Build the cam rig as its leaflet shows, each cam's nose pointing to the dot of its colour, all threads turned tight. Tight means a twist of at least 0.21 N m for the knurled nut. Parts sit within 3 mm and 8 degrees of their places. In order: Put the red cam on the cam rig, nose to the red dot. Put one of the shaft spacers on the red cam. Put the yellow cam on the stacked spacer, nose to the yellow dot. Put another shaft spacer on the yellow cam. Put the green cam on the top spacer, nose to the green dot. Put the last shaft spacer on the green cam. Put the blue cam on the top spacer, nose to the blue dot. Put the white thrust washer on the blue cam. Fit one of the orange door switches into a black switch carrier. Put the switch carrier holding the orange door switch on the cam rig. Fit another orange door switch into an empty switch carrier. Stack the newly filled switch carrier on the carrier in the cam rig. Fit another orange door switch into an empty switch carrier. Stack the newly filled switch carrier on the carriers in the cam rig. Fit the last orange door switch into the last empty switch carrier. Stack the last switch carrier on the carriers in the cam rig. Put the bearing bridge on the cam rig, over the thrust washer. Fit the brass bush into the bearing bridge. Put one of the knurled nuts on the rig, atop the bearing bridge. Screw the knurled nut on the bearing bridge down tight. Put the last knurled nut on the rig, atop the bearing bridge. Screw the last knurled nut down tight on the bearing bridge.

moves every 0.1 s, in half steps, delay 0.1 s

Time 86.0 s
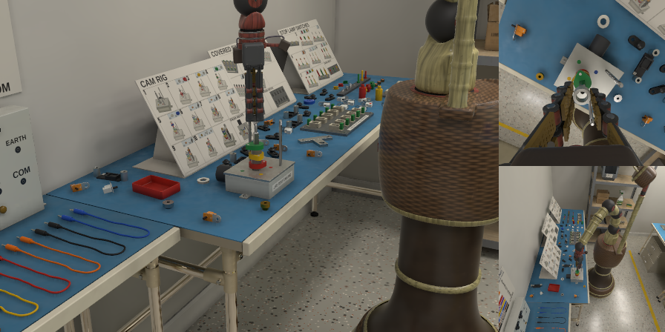C520 R498599609500600500493500600026e576462631

hold
hold
R505496503
hold
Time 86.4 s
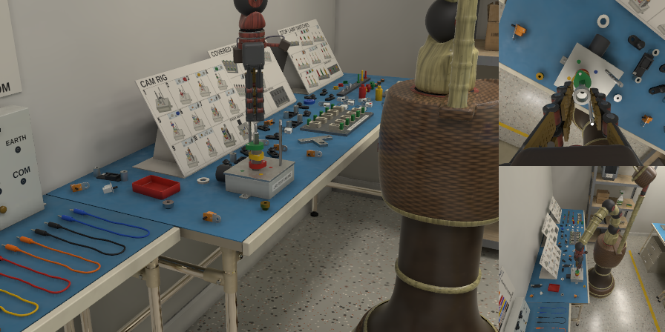C520 R498599609500600500493500600026e576462631

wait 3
R504500501
R504512501
R504526501
R504538501
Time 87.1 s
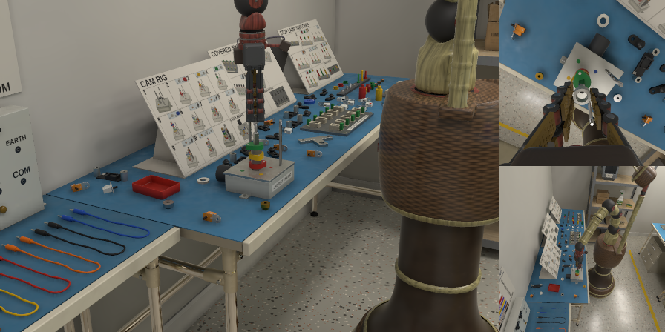C520 R499601609500600500493500600026e575464630

R502544501
R502548501
R502548501
R502534501500500502500
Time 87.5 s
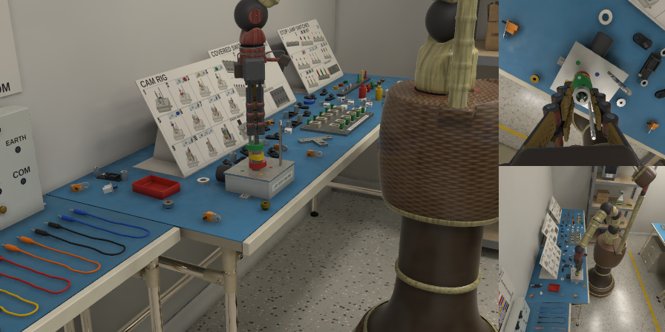C520 R499611609501600500493500600026e570468629

R504518501
R504504501
hold
hold
